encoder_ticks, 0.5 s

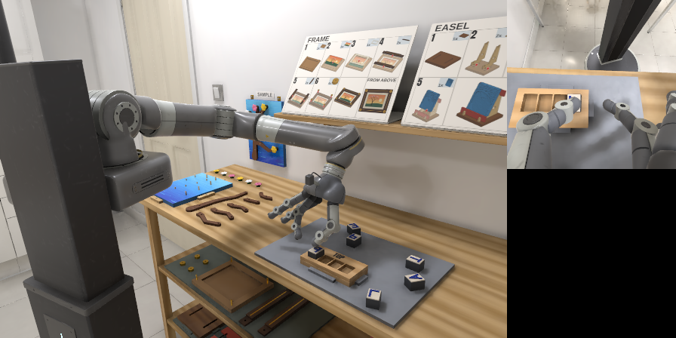R joints 1 101 -84 88 30 119 159, 336 -375 75, -51 21 -84, 34 94 3, 39, tips 0 -31 175, 30 124 157, 0 31 178, -30 124 157. Torso joints 873. Camera -496 -721 555, 82 50 -30, 50 -86 -6
2054,3202,1094,3051,2391,3403,3859,39,0,-31,175,30,124,157,0,31,178,-30,124,157,873

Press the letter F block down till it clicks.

2061,3218,1104,3035,2411,3401,3866,42,0,-35,177,30,124,157,0,31,178,-30,124,157,871
